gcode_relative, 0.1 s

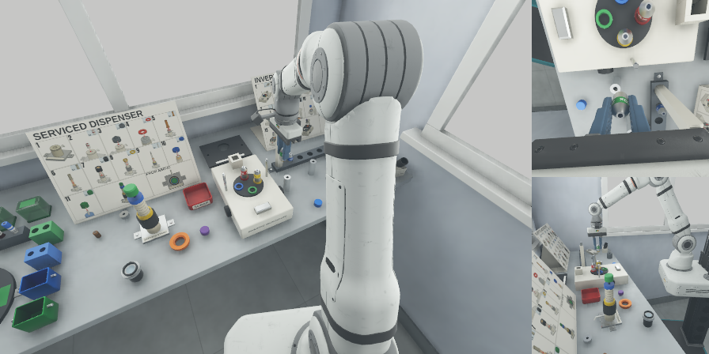R 588 19 1020, -2 0 -100, 94 34 -2, 22. Base. Camera 3 141 1525, 69 -8 -72, -11 -99 0

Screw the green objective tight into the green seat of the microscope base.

G91 G1 X-12.3 Y15.1 Z1.5 A0.1 B0.1 C9.9 S0.0
